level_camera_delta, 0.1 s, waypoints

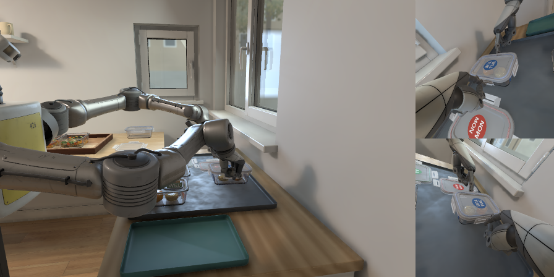R 68 354 856, -11 99 5, 63 3 77, 0, tips 27 85 102, 30 117 132, 5 44 70, -11 40 63. L 26 353 1111, -8 99 -8, -84 -2 54, 0, tips 27 -86 102, 30 -117 132, 6 -43 71, -11 -40 64. Base. Camera 402, 0 22 98, 100 0 0

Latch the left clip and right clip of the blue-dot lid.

R500496490501499500500t500502499i503504499m500500499r500500500 L498494510499501500500t500500500i504496498m501500499r500500500 B500500500
